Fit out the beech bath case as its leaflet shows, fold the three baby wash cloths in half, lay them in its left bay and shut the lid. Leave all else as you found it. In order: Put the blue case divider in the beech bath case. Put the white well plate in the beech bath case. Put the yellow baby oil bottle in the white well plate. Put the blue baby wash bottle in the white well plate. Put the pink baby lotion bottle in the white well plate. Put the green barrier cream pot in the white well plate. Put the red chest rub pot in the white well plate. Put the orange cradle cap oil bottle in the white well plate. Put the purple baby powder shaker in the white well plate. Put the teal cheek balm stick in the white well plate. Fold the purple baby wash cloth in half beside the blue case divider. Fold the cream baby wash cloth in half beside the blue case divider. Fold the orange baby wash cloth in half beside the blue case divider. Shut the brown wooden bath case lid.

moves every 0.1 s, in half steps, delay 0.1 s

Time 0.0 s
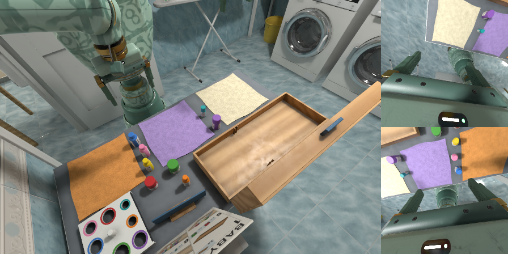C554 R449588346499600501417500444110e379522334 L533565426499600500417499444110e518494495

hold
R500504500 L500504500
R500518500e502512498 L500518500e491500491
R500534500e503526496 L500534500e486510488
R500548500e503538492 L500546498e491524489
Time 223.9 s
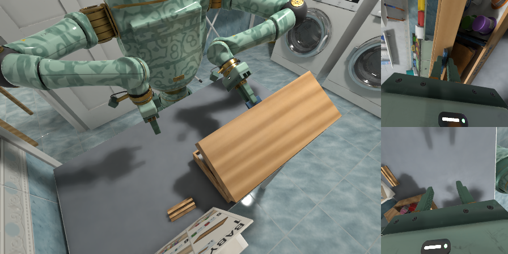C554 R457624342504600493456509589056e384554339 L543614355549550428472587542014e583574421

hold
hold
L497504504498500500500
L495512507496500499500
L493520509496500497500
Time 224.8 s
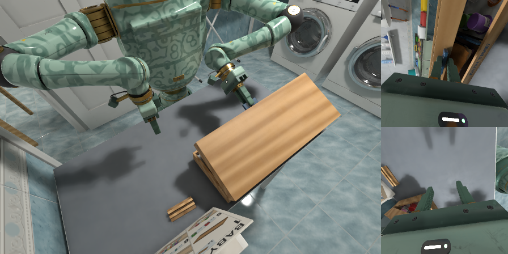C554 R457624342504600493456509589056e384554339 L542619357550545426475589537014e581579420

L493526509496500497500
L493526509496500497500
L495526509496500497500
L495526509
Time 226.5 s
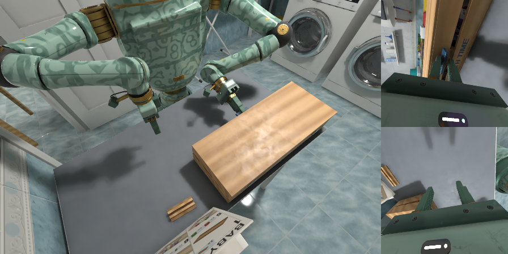C554 R457624342504600493456509589056e384554339 L539635361552538424479593531017e577591420

L500506500
L500508502
L500508502
L498508502
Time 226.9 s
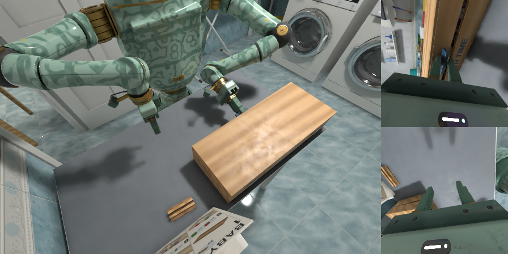C554 R457624342504600493456509589056e384554339 L539637361552538424479593531017e577592420

L498508502
L498506502
L500506502
hold
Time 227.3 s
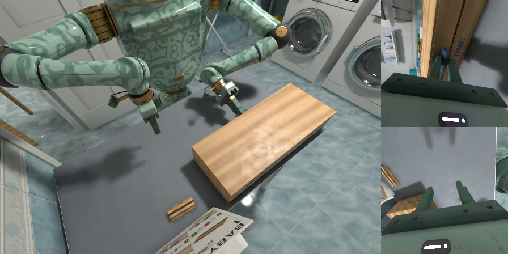C554 R457624342504600493456509589056e384554339 L539638361552538424479593531017e576593420

L500504500
L498504500
L498506502
L500506502
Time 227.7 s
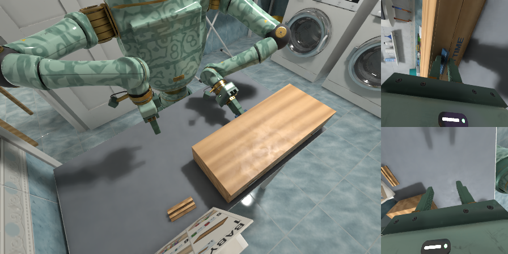C554 R457624342504600493456509589056e384554339 L539639361552538424479593531018e576593420

L500506502500502500500
L500500500500500500500
hold
hold
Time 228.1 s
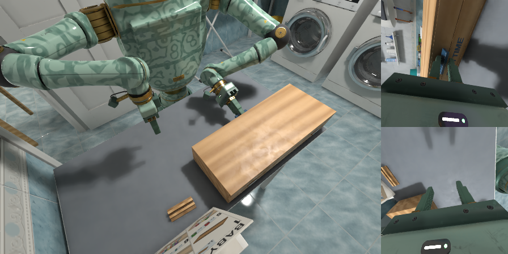C554 R457624342504600493456508589056e384554339 L539639361553537423479593530018e576594420

hold
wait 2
L498500500502500500514
L498500502
L498500502500502500500
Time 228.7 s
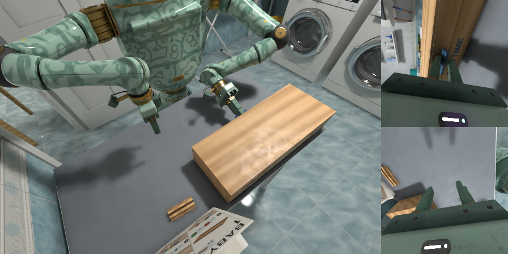C554 R457624342504600493456509589056e384554339 L539639361553538424479593531032e576594420

hold
L500498502500500500507
L495498509
L488496518500500500504
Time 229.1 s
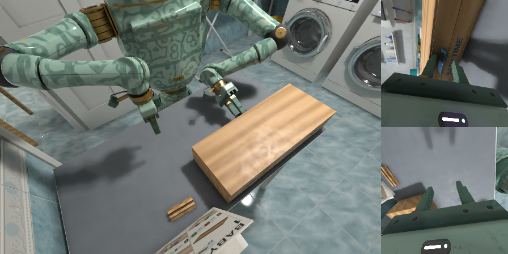C554 R457624342504600493456509589056e384554339 L539639362552537423479593531039e576594420

L481496527
L482494529500500500508
L484490530507500505500
L490486532513500510509e510502515
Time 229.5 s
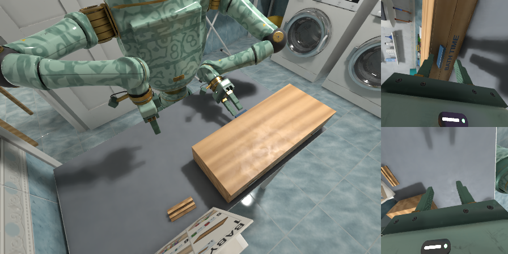C554 R457624342504600493456509589056e384554339 L535638367552538424479592532050e575598423

L494482531522500515500e516488514
L498478531526498517510e522480513
L500474530529498518500
L502476532529500520509
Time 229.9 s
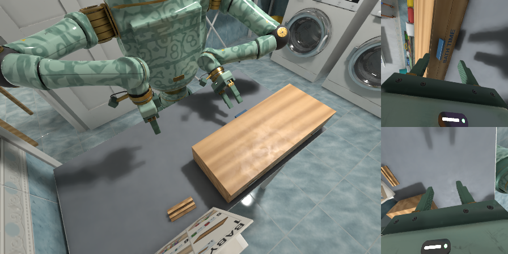C554 R457624342504600493456509589056e384554339 L534634373547556431469583546069e579597426

L502476532529500520500
L502476528529500520506
L500484518520500514500
L499492506
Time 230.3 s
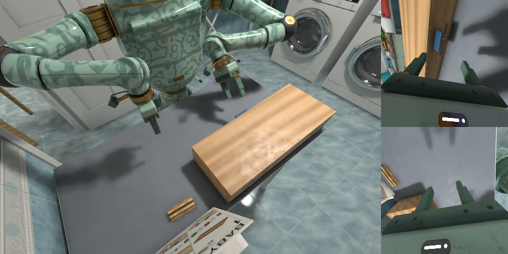C554 R457624342504600493456509589056e384554339 L535629380537575445459567562084e584590429

L498498500502498502500
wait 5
L500500502
hold
hold
hold
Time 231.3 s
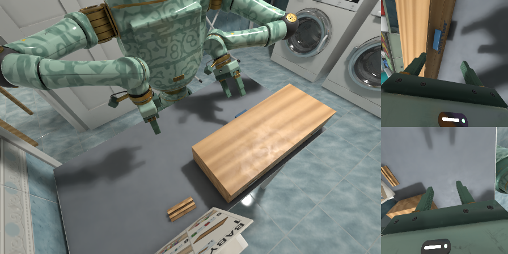C554 R457624342504600493456509589056e384554339 L535629380537576446457565563084e584588429

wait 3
L498496500504500503500
L496494503511500507503
L493490505520500512500
L491488505524500517500
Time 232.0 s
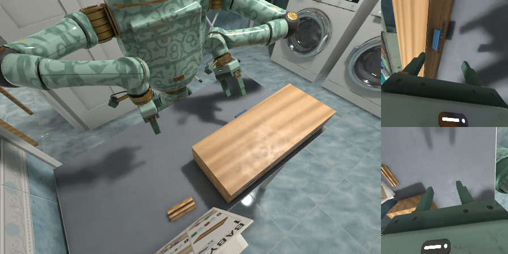C554 R457624342504600493456509589056e384554339 L534628380533582452455558568087e585586428

L489486506527500519500
L487486508527500519500
L485484510527500519500
L483480512525500519500
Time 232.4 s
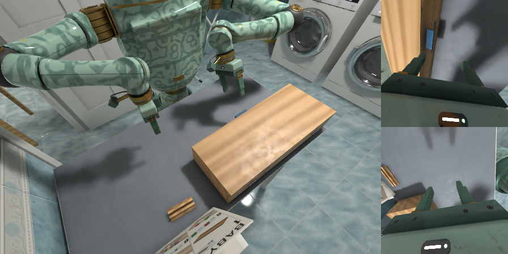C554 R457624342504600493456509589056e384554339 L532626382523592467449540576087e586581428

L480478517525500519500
L474474520527500519500
L471472522527498519500
L471470524527498519500
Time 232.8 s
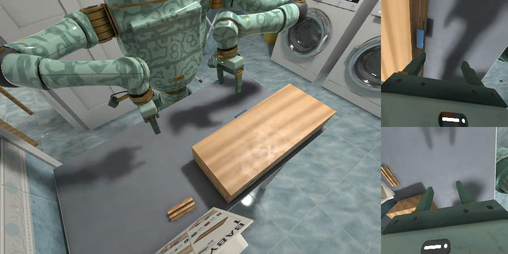C554 R457624342504600493456509589056e384554339 L527621385510598485445518582087e586576426

L475474521522500515500
L482482514515500510500
L491492507509500505500
L496496503
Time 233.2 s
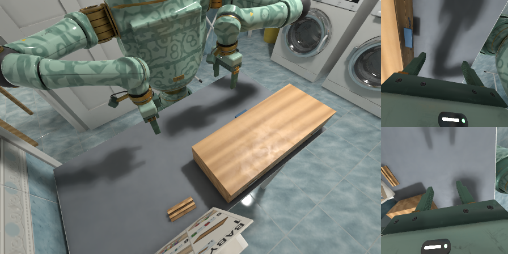C554 R457624342504600493456509589056e384554339 L523616389501600500444501583087e585570424

hold
hold
hold
hold
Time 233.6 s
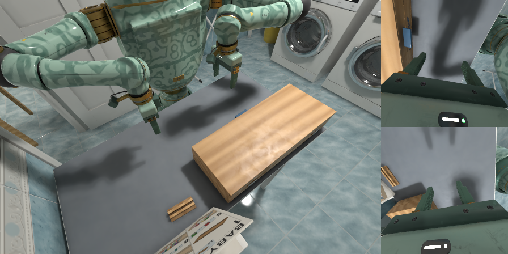C554 R457624342504600493456509589056e384554339 L522616389501600500444500583087e585570423

hold
hold
hold
hold
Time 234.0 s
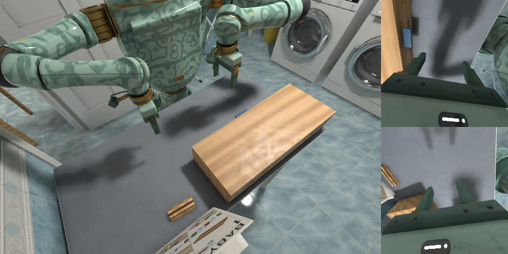C554 R457624342504600493456509589056e384554339 L522616389501600500444500583087e585570423

done
